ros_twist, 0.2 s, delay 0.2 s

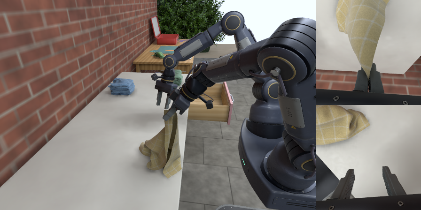R 549 -195 974, 16 22 -96, 82 -58 1, 50. L 487 57 1056, 60 -3 -80, 4 100 0, 2. Base. Camera 378 729 1457, 18 -87 -46, -98 -19 -3

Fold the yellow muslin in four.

right_twist: {linear: {x: 0.037, y: 0.006, z: -0.009}, angular: {x: -0.15, y: 0.13, z: 0.11}}
right_gripper: {position: 0.050}
left_twist: {linear: {x: -0.088, y: 0.026, z: -0.061}, angular: {x: -0.02, y: 0.14, z: 0.00}}
left_gripper: {position: 0.003}
cmd_vel: {linear: {x: 0.000, y: 0.000}, angular: {z: 0.00}}
